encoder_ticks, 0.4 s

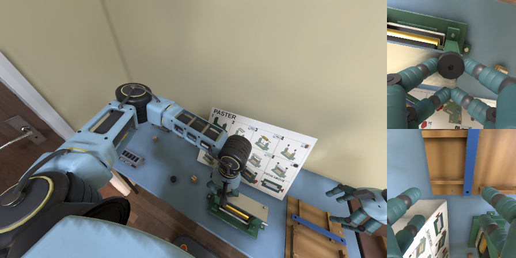R joints 73 73 -81 101 96 -77 -155, 456 -325 141, 0 24 -97, -100 0 0, 66, tips 19 -41 131, 19 41 131, -19 41 131, -19 -41 131. L joints 90 28 -101 121 -95 80 -166, 337 37 145, 0 0 -100, -18 98 0, 22, tips 18 18 131, 19 -20 131, -19 -6 127, -19 5 126. Torso joints 714. Base. Camera 125 37 636, 62 34 -71, 48 -88 0
2874,2884,1127,3195,3144,1174,288,66,19,-41,131,19,41,131,-19,41,131,-19,-41,131,3077,2363,899,3425,964,2963,163,22,18,18,131,19,-20,131,-19,-6,127,-19,5,126,714,0,0,2048

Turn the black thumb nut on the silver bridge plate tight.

2874,2884,1127,3195,3144,1174,288,66,19,-41,131,19,41,131,-19,41,131,-19,-42,131,3076,2380,902,3443,962,2968,433,9,18,19,131,19,-21,131,-19,-7,127,-19,7,126,714,0,0,2048
